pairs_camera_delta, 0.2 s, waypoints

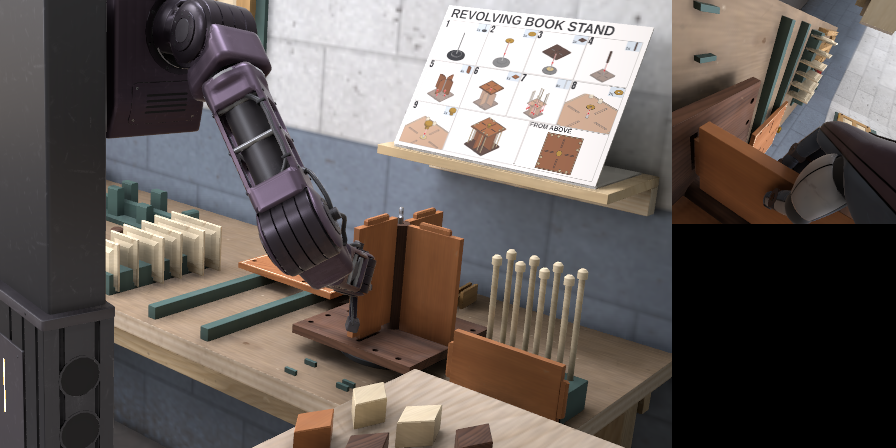R 42 102 1678, 56 19 80, -79 -15 59, 6, tips 13 28 104, 19 47 105, 4 47 105, -11 46 102, -23 45 92. Base. Camera 696, 6 -96 -27

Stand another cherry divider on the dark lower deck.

position x=-1 y=+8 z=+2 grip=-6 thumb thumb_x=+0 thumb_y=+30 thumb_z=-14 index index_x=-3 index_y=-21 index_z=-11 middle middle_x=+0 middle_y=-5 middle_z=-2 ring ring_x=+1 ring_y=-4 ring_z=-2 little little_x=+0 little_y=-2 little_z=-1 | base forward=+0 left=+0 turn_left=+0.0
